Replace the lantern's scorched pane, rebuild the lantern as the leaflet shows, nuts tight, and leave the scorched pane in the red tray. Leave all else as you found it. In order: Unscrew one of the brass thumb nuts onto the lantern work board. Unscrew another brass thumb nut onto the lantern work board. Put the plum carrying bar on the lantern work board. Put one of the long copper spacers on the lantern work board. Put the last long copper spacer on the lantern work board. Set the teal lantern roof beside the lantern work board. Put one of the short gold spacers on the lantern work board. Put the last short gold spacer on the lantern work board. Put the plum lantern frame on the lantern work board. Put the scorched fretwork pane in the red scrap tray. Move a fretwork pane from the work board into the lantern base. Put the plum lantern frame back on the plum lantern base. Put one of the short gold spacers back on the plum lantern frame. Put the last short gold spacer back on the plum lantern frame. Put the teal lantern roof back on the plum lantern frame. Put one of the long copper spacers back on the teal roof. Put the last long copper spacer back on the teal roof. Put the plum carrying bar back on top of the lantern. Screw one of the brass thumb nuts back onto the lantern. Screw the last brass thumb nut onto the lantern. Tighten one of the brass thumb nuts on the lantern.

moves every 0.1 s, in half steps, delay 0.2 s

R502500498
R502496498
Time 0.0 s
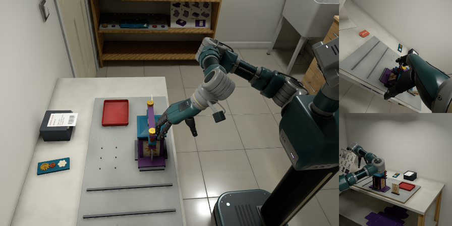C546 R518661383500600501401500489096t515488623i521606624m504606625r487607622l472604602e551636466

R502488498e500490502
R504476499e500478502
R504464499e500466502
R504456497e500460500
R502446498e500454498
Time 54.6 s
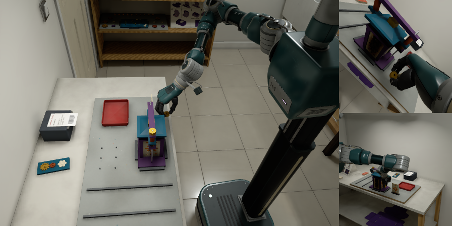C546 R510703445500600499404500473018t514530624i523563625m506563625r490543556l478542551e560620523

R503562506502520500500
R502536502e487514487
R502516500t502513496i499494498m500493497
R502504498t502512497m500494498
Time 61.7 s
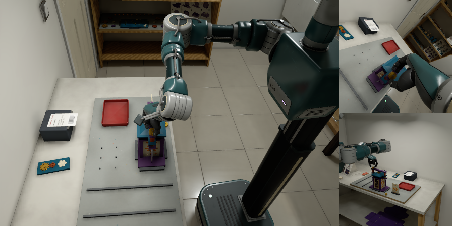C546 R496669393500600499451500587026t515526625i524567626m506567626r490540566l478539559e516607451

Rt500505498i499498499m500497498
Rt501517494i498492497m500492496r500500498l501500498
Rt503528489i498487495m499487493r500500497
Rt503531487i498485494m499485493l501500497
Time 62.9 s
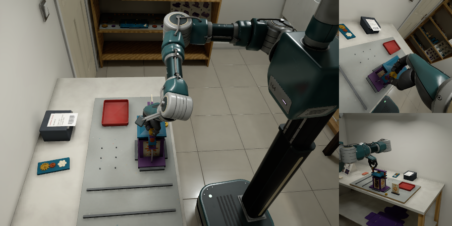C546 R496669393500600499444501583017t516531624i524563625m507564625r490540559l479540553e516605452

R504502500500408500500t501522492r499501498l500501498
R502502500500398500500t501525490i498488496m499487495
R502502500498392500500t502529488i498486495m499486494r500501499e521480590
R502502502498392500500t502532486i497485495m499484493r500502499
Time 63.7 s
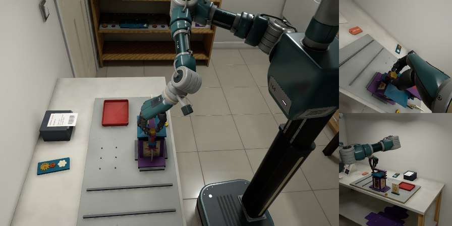C546 R497669393501600500407500464017t516532624i523563625m506564625r490543556l478541551e523596482

R502504500498414500500
R502504500500426500500t501527489
R502504500500434500500
R500504500498438498500t502526490i498486495m499486494
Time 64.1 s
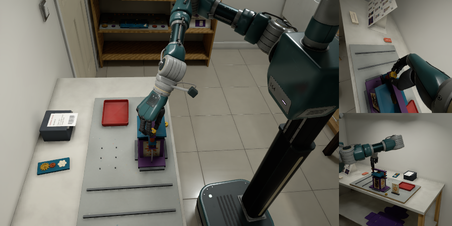C546 R497669394500600500445500417017t515532623i523563625m506564625r490543555l478541551e527593490

R500504500498438498500i498487495e497542506
R502504498498436498500t502525490e495570509
R502502498498432500500m500487495e492588501
R500502498500418500500
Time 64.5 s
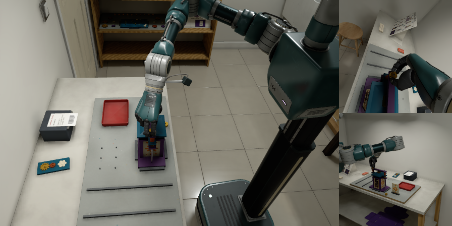C546 R496669394500600500485499401017t514531624i523563625m505564625r490543555l478541551e527599491

R500502498500402498500t503527489m500487494
R500502498500392498500
R502502498498390498500
R502502496500390498500t502528489i498485495m500486494
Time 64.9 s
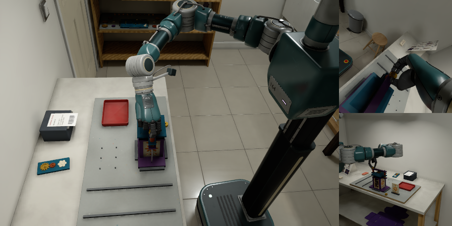C546 R496669394499600500547500412017t515532624i524563625m506564625r490543555l478541551e523611483

R502502496500390498500t502529488e470504394
R502502496500390498500m500485494e476488394
R504500498500390500500t502528488m500486494
R504502498502390500500e489490403
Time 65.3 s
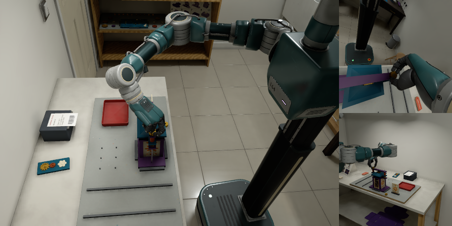C546 R496669394499600498595500468017t515532624i524563625m506564625r490543555l478541551e517612463

R504502496502396500500e494474412
R504502496502428498500t502527489i497486495
R504500498
R504502500502494500500
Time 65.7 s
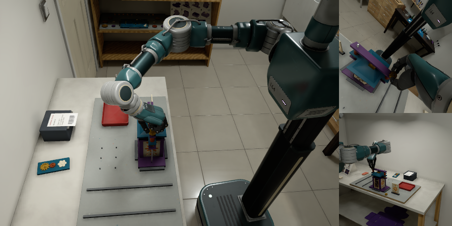C546 R496669393499600498595501531017t515532623i524563625m507564625r490543555l478541551e516609450

hold
Rt503526490m499486494
R504502498502504500500t501515495i499492497m499492497
R504502498502510500500t500501500i500499500m500499500
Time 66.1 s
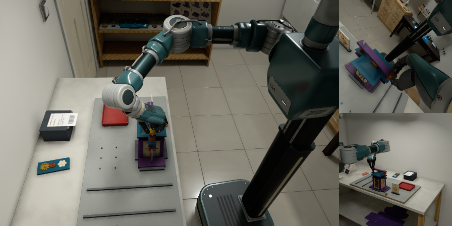C546 R496669393499600499593501537017t514532623i524563625m507564625r490543555l478541551e516608448

R504502498502530500500t500499500i500501500m500501500e501498514
R504502498500564500500t500499500i500502500m501501500
R504500500500594500500t501499500i500502500m500502500
R504500500500610500500t501498500i499502500e511510591
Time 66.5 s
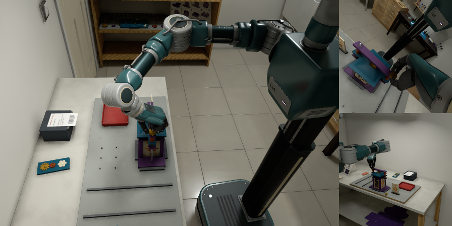C546 R496669393499600499599501516021t514529624i524565625m507566625r490543555l478541551e516608451

R506498499500616500500m500502500
R506498499500620500500m500501500e522492606
R506498499498620500500t500499500m500499500r500499501l500500501
R504498498498620500500m500499500r500498502e538478603
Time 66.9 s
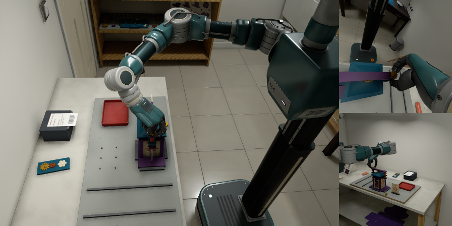C546 R496669394499600500587501450024t514528624i524567625m507568625r490543555l478541551e517609465

R504498498498614500500r500499504l500499503
R504498498498600500500r500499503l501497504e530452557
R504500498500588500500
R504498498500578502500r500500502l501499503e517426514
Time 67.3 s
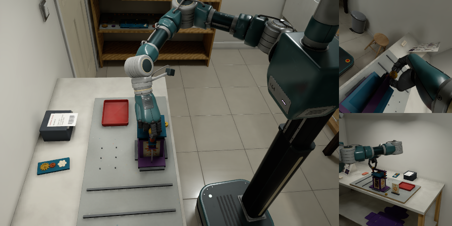C546 R496669394499600500524500403025t514527624i523567625m507567625r490542558l478541553e524605485

R504498498500568502500r500500502
R504498498498560500500
R504500498498556500500r500500502e503472492
R504500498500558500500r500500502l500500501
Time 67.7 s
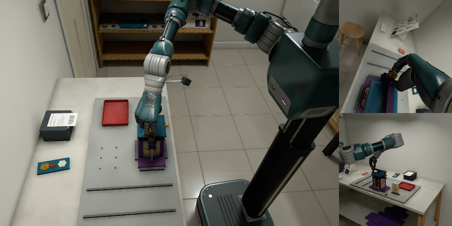C546 R496669394499600500468500405025t514527624i523567625m507567626r490541561l479539556e527588488

R504500498500564500500
R502498498500570500500r500500502l500500502
R502498498500574502500r500499501
R502498496500590502500r500499501e476518460
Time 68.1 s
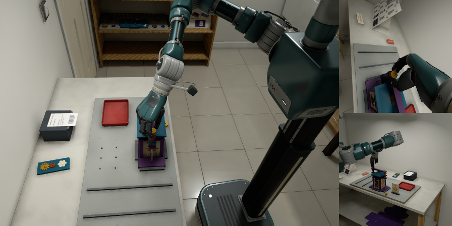C546 R497669394500600500432500427025t514527624i523567625m507568626r490541564l478539558e527589487

R502498496500606502500
R501498494500616502500e463510409
R502498496500620500500r500500501e466510397
R502500496500620500500
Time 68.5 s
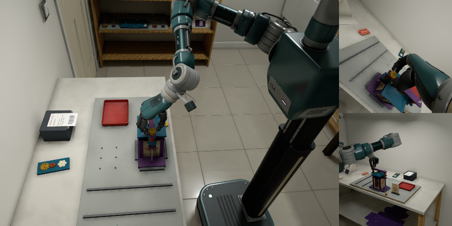C546 R496669394499600499401499487025t514527624i523567625m507567626r490540565l478539559e521592475

R502500498502620500500t501501500i500499500m500497499r500500501l500500501e478520398
R504500498502614500500t501503500i500496500m500494499r500500501
R504500498502604500500t501499500m500495500e493508422
R504500500502574498500i500496500m500501500e498494442
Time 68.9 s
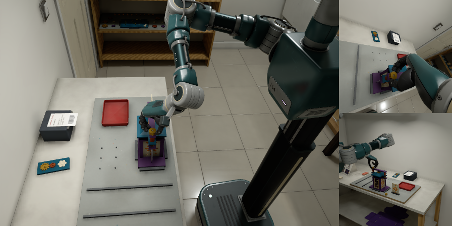C546 R496669393498600499423499564023t515527624i523566625m507565625r490540566l478539560e517596455

R504498498500536498500t501503500i500500499m499499500
R504500500500476498500t501511498i499497499m499495498r500500498l501501498
R504500500500420500500t501514496i499495498m499493497r500500497
R504500502500388500500t500510498m500494498l501501497
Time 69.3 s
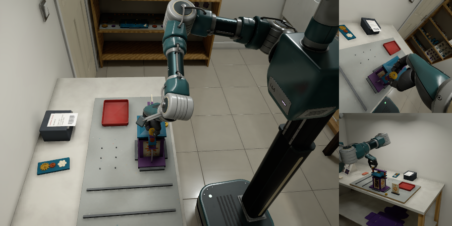C546 R496669393499600499442500582020t516529624i524564625m506565625r490540566l478539559e517594450

R504500502500380500500t499511497r500500497
R502498500502380500500t499513496i499494498m500494497r500500497l500500498
R504500500502380500500t499515495i499493498m500493497r500500497l500500498e528488604
R502500500500380500500t499516495r500500497l500500498
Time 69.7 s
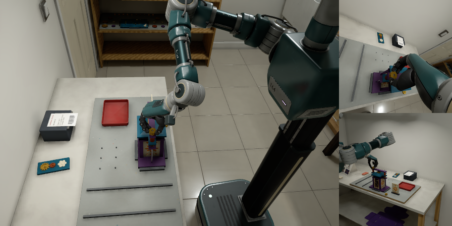C546 R497669393500600499401500516018t517530624i523563625m506563625r490541562l479540556e519591467

R502500502498380500500t498515495l500501498e537494593
R502500502498394500500r500501497l500501498
R502500500500412500500
R502500500500424500500i499492498l500501498e515476515
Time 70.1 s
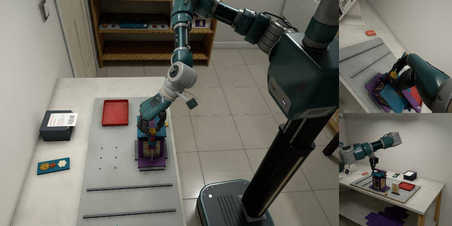C546 R497669394500600500419500441018t517531623i523563625m506564625r490541559l479541553e525589484

R502500500500432500500r499501498
R502500500498440500500
R502500500498446500500e499526510
R500500500500446500500
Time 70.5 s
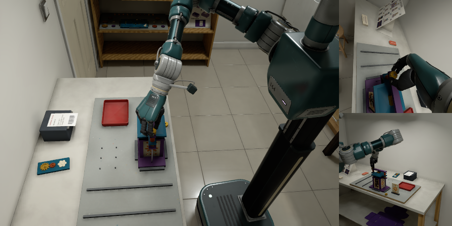C546 R497669394499600500456500410018t516530623i524563625m506564625r490542556l478542552e528584486

R502500500500444500500
R502500498500434500500
R502500498500426500500
R502500498500416500500
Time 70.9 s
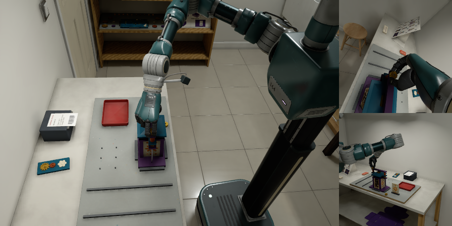C546 R496669394499600500494500400018t516530623i524563625m506564625r490542556l478542551e527595489

R502500498500402500500e471550447
R502500498500388500500
R500500496500382500500e462526401
R502500496500380500500
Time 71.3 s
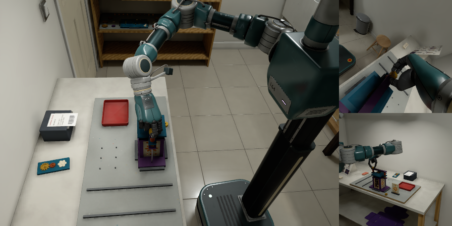C546 R496669394499600499556500417018t516530623i524563625m506564625r490542556l478542551e521606480

R502498496502380500500e473504384
R502498496502380502500
R502498496502380502500e488494393
R502498498502390502500t498515496r500501500l500500499
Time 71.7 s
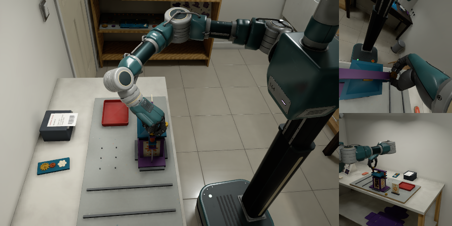C546 R496669394500600499597500476018t516530623i524563625m506564625r490542556l478542551e517608464

R502498498502430502500
R502498498502472502500
hold
hold
